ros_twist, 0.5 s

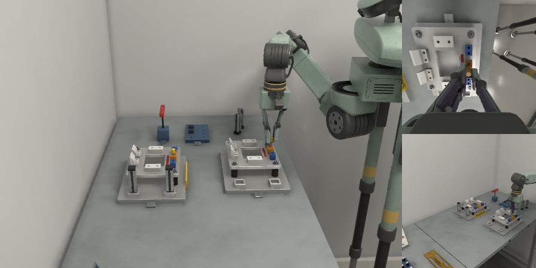R 468 82 110, 1 0 -100, -99 -14 -1, 10. Base. Camera 527 1350 669, 11 -91 -40, -99 -12 -1

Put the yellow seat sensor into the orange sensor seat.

twist: {linear: {x: 0.000, y: 0.000, z: -0.028}, angular: {x: 0.00, y: 0.00, z: 0.00}}
gripper: {position: 0.009}
cmd_vel: {linear: {x: 0.000, y: 0.000}, angular: {z: 0.000}}
